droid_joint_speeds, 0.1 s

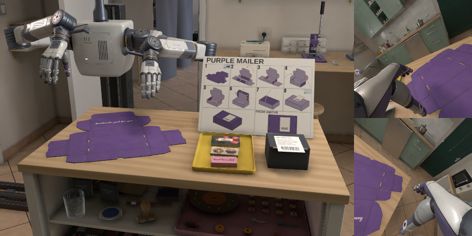R joints 98 6 -77 77 -120 92 -113, 622 63 209, 0 0 -100, 100 0 0, 96, tips 15 -12 123, 21 106 124, 4 106 125, -13 107 122, -28 104 102. L joints 65 77 -57 119 45 -69 65, 568 375 140, 29 -1 -96, -91 -29 -28, 96, tips 15 12 123, 21 -106 124, 4 -106 125, -13 -107 122, -28 -104 102. Torso joints 569. Base. Camera 1868 769 541, -92 -19 -34, -20 98 -1

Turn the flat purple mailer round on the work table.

[0.04, -0.01, 0.03, -0.04, 0.03, 0.02, -0.03, 0.00, 0.000, 0.000, 0.000, 0.000, 0.000, 0.000, 0.000, 0.000, 0.000, 0.000, 0.000, 0.000, 0.000, 0.000, 0.000, 0.67, 0.05, -0.86, -0.03, -0.19, 0.16, 0.36, 0.00, 0.000, 0.000, 0.000, 0.000, 0.000, 0.000, 0.000, 0.000, 0.000, 0.000, 0.000, 0.000, 0.000, 0.000, 0.000, -0.029, 0.000, 0.000, 0.00]
